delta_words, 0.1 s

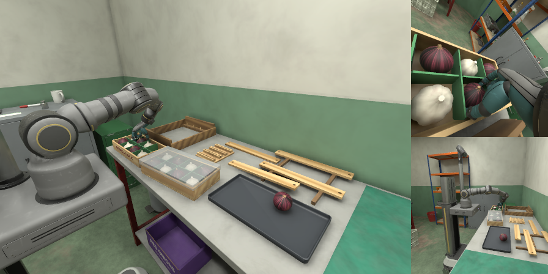R -360 404 946, 4 100 1, -100 3 1, 38, tips 12 4 105, 13 73 106, 5 37 57. Base. Camera 1204, -2 38 92, 100 4 0

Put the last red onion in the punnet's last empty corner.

R right 1 up 2 open 1t500500500i500501500m500500504
